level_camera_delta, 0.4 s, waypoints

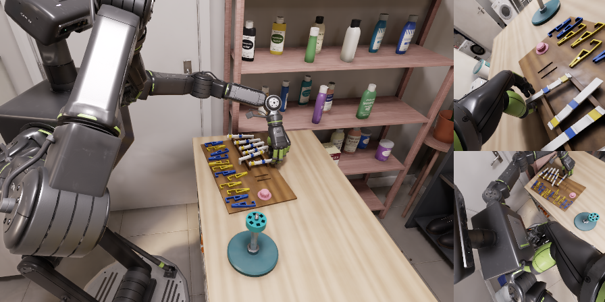R -247 231 543, -82 57 12, 51 60 62, 49, tips 15 15 124, 21 79 125, 4 79 125, -12 80 122, -27 82 110. L 204 717 937, 0 100 0, -26 0 97, 18, tips 15 -30 124, 24 -63 126, 6 -63 125, -10 -41 66, -21 -39 60. Base. Camera 759, 1 59 81, 100 -2 0

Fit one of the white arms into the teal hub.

R500500500500500500501t500500500i500500500m500500500r500500500l500500500 L500500500500500500482t500492500i500511500m500508500r500500500l500500500 B500500500
